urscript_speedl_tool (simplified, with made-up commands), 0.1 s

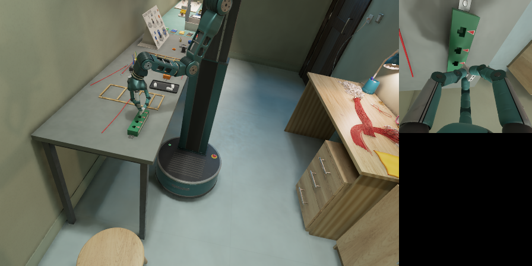R -188 716 1037, 21 94 -28, 87 -31 -38, 11, tips 0 -7 151, 15 9 152, -15 9 152. Base. Camera 1620, 10 62 78, 99 -16 0

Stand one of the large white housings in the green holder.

speedl(in_tool([0.090, -0.060, -0.023, -0.74, 0.63, -0.49]), a=5)
rq_move(255)
set_thumb([0.000, 0.000, 0.000])
set_index([0.000, 0.000, 0.000])
set_middle([0.000, 0.000, 0.000])
set_base([0.000, 0.000, 0.00])
